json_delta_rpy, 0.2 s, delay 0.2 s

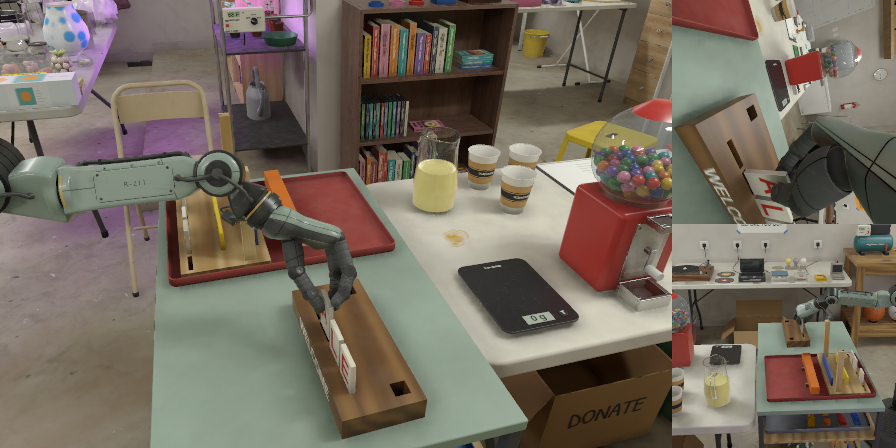R 319 -595 101, -44 -44 -79, 70 -71 0, 3, tips 20 45 149, 27 67 150, 5 66 150, -16 62 145. Base. Camera -287 -861 650, 79 33 -52, 39 -92 1

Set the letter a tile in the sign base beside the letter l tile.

{"arm": {"position": {"x": -0.1, "y": 0.2, "z": -5.1}, "grip": 0.00}}
